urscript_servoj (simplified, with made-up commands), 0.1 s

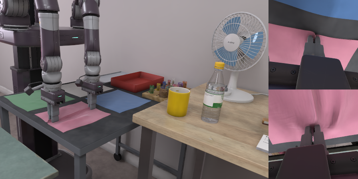R joints 6 57 30 91 3 2 -99, 396 -226 14, 0 0 -100, 100 -1 0, 9. L joints -32 54 44 64 0 18 121, 400 -28 14, 1 -1 -100, 100 -2 1, 2. Torso joints 822. Base. Camera 1158 -701 421, -58 76 -30, 78 62 7
right: servoj([0.1106, 0.9885, 0.5261, 1.5908, 0.0604, 0.0394, -1.7357])
right: rq_move(232)
left: servoj([-0.5668, 0.9388, 0.7681, 1.1103, 0.0066, 0.3135, 2.1149])
left: rq_move(248)
set_torso([0.822])
set_base([0.000, 0.000, 0.0000])

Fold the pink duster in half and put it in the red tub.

right: servoj([0.1117, 0.9945, 0.5261, 1.5831, 0.0637, 0.0398, -1.7386])
right: rq_move(235)
left: servoj([-0.5659, 0.9438, 0.7679, 1.1077, 0.0037, 0.3142, 2.1160])
left: rq_move(255)
set_base([0.000, 0.000, -0.0001])
